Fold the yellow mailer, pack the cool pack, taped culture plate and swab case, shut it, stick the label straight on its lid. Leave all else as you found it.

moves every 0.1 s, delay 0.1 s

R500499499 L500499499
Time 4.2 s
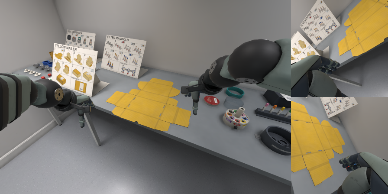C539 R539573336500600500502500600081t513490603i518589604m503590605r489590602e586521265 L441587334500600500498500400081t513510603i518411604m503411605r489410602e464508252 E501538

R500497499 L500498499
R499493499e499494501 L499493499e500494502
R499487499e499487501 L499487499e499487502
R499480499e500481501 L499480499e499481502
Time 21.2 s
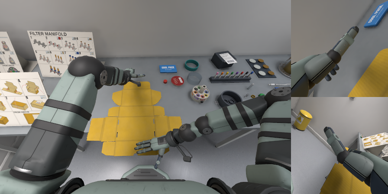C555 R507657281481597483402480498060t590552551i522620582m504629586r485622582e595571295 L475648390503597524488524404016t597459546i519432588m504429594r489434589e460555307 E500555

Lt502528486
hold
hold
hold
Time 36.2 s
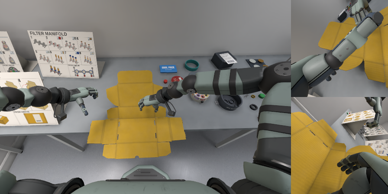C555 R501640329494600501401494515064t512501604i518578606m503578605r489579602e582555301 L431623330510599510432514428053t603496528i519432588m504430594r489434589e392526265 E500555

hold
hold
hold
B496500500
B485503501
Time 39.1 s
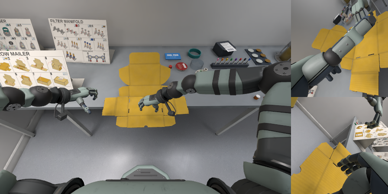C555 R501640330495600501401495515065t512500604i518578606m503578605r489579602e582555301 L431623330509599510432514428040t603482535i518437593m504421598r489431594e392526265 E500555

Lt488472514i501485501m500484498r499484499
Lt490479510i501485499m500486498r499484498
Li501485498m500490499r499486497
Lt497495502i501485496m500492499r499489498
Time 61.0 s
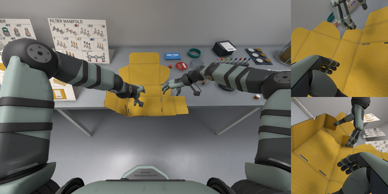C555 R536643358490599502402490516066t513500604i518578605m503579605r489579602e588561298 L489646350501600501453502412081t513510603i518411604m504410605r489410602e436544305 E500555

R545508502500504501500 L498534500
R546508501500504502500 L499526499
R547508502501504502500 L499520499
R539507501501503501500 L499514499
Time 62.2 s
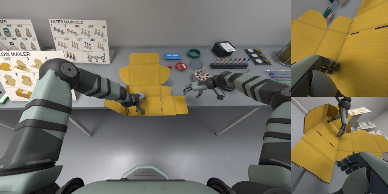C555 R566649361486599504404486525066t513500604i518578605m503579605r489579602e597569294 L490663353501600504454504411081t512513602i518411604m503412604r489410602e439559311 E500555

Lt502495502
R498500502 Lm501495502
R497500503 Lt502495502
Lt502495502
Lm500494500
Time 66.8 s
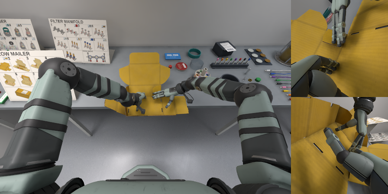C555 R530662359486599501401486507060t589551552i522620581m505627588r485624579e580577304 L491662353502600504453504412081t513511603i518411604m504411605r489410602e440558310 E500555

R535481495500503500500t500501500r499504493
R538486491500505500500m500499500r500500499 Lt501485503
R537491487499506500500r501495507 Lm500516503
R534495483499506500500m499497503r501494508 Lt501485504
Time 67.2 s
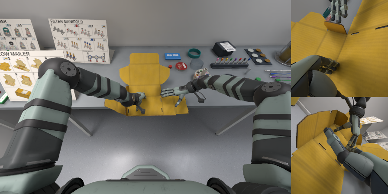C555 R544655356486599502402486512060t589552552i522620581m504629585r484627574e589571300 L490662353501600504454504412081t513512603i518411604m504411605r489410602e439558310 E500555

R530498476500507500500t501499500m500499501 Lt501485504m500516503
R525500470500507500500m500501500e533493471
R522501465500508500500
R519501464500508500500 Lt501486503m500514502
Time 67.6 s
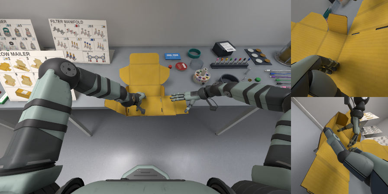C555 R556655346486599504403486522061t590551552i522620581m504629585r485622581e601567290 L491662353502600504454504411081t513510603i518411604m503411606r489410602e439558310 E500555

R518502463499508500500t500500499
R517501465499507500500t500500499
R511501476m500500499
Lt502487503
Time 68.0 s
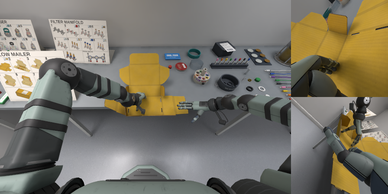C555 R564656331487599505406486532061t590551552i522620581m504629586r485622581e613565276 L490662353502600504454504411081t512510603i518411604m503411606r489410602e439558311 E500555

R499500500500500500500 Lm501514501
Rm500503497 Lm501513501
R499501498
R498505484500502500500
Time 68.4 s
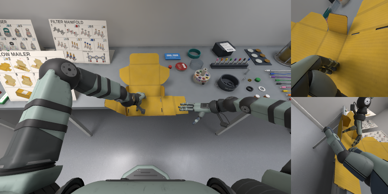C555 R564656330487599505407486533061t590551551i522620581m504629586r485622581e614565273 L490662353502600504454504411081t513510603i518411604m503411605r489410602e439558311 E500555

R497510468500504500500m500499501
R497513459500504500500 Lm500512502
R495513461500504500500m500499501 Lt501487503
R487513472
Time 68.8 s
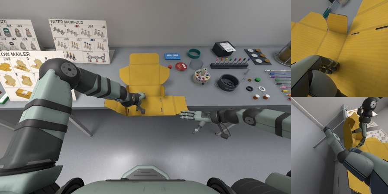C555 R563660317487599506408485537061t590551551i522620581m504629586r485622581e618567265 L490662353501600504454504411081t513510603i518411604m503411605r489410602e439558311 E500555

R477512486499502500500 Lt502488503m500512502
R472509502499500499500 Lm501512502
R472504515500497500500
R481497526500494500500e485499530 Lm501511502
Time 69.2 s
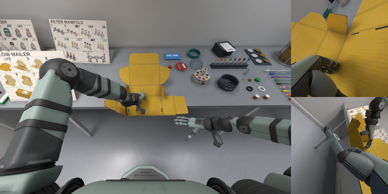C555 R555664313487599505409486539061t590551551i522620581m504629586r485622581e618569267 L490662353501600504454504411081t513510603i518411604m503411605r489410602e439559311 E500555

R491491531500492500500
R496488533500491500500
R495487534500491500500r499500500
R491488534500490500500r497500501 Lt501489503
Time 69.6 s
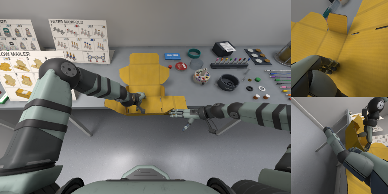C555 R551661326487599504405486528061t590551551i522620581m504629586r487620583e611568278 L490662353501600504454504411081t513510603i518411604m504411605r489410602e439558311 E500555

R488490533500489500500r496499502 Lm500510502
R482494530500488500500m498502498r498501500
R477499525500487500500m497503496r501501499
R471505519500488500500m496504495r502501498
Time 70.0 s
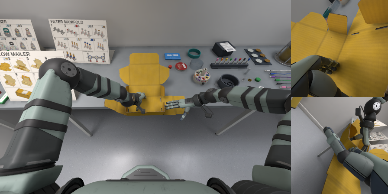C555 R545657338486599501402486512061t590551551i522620581m504628587r483621583e602566290 L490662353501600504454504411081t513510603i518411604m503411605r489410602e439558311 E500555

R469510512500490500500m497504494r501502497
R469514502500492500500m499503495 Lt502490502m500509502
R472517494501494500500i500500501m502499501r500503496
R482513493i500498503m502497504
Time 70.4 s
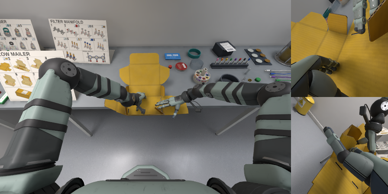C555 R533662342485599499401485498062t590551551i522620581m501632581r485620584e590569299 L491662353502600504454504411081t513510603i518411604m503411605r489410602e440558310 E500555

R494504497i501497504m502497504r500503496
R512492503500503499500i501498503r500503496 Lt501490503
R528484504500507499500i502500501m501499501 Lm500509502
R535483498500512500500i502502498e530488478 Lm500508502
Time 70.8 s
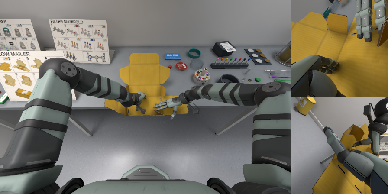C555 R534662341486599500401486499060t590551551i522619584m503629585r485621583e589570300 L491662353502600503454504412081t513510603i518411604m503411605r489410602e440558310 E500555

R534487489500516500500i502504495e538492469
R533492481499518500500i500503496e539494464 Lt501491502
R531494478500518500500i499501498e535495462
R531497475500518500500i498499501
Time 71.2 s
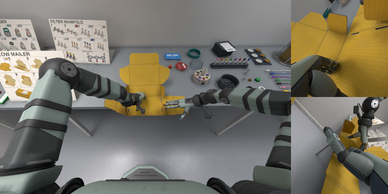C555 R548657336486599503403486521061t590551551i524622580m504629585r485621583e603567288 L490662353501600504454504411081t512510604i518411604m503411605r489410602e439558311 E500555

R531500473500518500500i499499501 Lt502491502
R532503472499517500500 Lm501507502
R532505470499517500500 Lt502492502
R533506468500517500500
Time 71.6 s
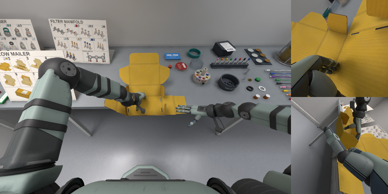C555 R562657325487599507412486545061t590551551i522620581m504629585r485622582e616566270 L490662353501600503454504411081t513510603i518411604m503411605r489410602e439558311 E500555

R530507469500515500500 Lt502491502
R519505480500509500500 Lm500507502
R507502492
R500500501499501499500 Lt502491502
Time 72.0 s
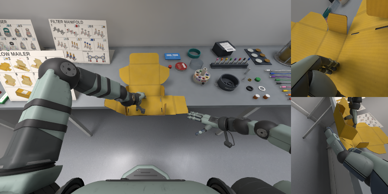C555 R572659315488599509421485560061t590551551i522620581m504629585r485622582e623573248 L490662353501600503454504411081t513510603i518411604m503410605r489410602e439558311 E500555

hold
R499500501500500500500 Lm500507502
hold
hold
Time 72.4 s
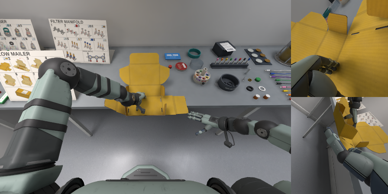C555 R572659315489599509422486560061t590551551i522620581m504629585r485622582e623573248 L490662353501600503454504411081t513510603i518411604m504411605r489410602e439558311 E500555

Lt501492502m500506502
Lt501494501
Lt501495501
Lt501496500
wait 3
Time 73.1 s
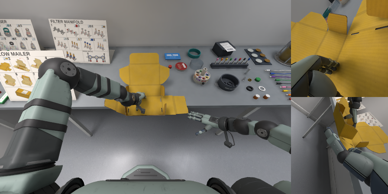C555 R572659315489599509422485560061t590551551i522620581m504629585r485622582e623573248 L490662353501600503454504411081t513510603i518411604m503411605r489410602e439558311 E500555

hold
Lt501495501
Lm500506501
hold
R504507500r500501499
R513521498500502500500
R518533498500503500500
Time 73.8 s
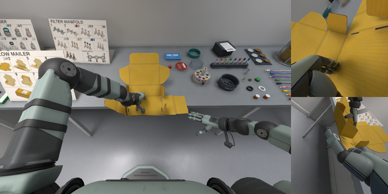C555 R573661315488599509422485561061t590551551i522620581m504629585r485623581e623573248 L490662353501600503454503411081t513510602i518411604m503411605r489410602e439558311 E500555

R515538500500503499500
R504535506r500499500
R488527514
R478516520500500500500r500499501 Lt502495501
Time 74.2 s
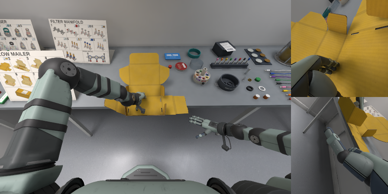C555 R577676316489599509424486563061t590551551i522620581m504629585r485622581e620574260 L490662353501600503454503411081t513510602i518411604m503411605r489410602e439558311 E500555

R476503521 Lm500505502
R482489518
R491477512 Lm500505502
R498468510500499500500e507486486
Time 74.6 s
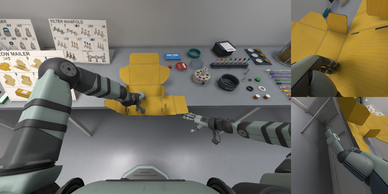C555 R570675323489599509424486563061t590551551i522620581m504629585r485622582e616575271 L490662353501600503454503412081t513510602i518411604m503410605r489410602e439558311 E500555

R499463513500497500500e506484488 Le501509502
R497462518500493500500m499501500 Lm500505502
R493462522500489500500m498500501
R489463524500485500500m498500501
